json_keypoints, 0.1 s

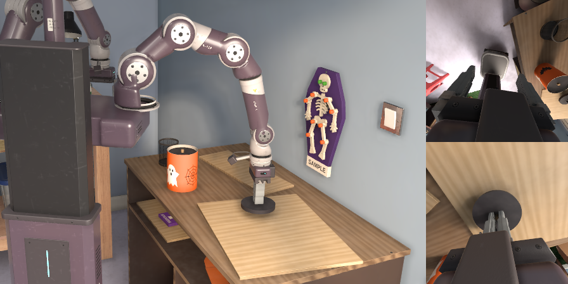R 154 -559 54, 0 -1 -100, -97 -23 0, 9. L 414 21 274, 0 0 -100, 0 -100 0, 94. Base. Camera -1471 -548 807, 94 8 -33, 10 -99 3
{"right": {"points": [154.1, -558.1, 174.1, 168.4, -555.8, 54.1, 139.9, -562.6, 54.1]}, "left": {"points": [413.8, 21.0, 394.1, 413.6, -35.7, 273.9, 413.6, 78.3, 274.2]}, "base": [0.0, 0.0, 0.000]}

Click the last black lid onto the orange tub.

{"right": {"points": [179.9, -538.0, 206.8, 190.7, -536.4, 86.8, 171.3, -542.9, 86.7]}, "left": {"points": [413.9, 21.6, 394.0, 413.7, -35.2, 274.0, 413.7, 78.8, 274.1]}}
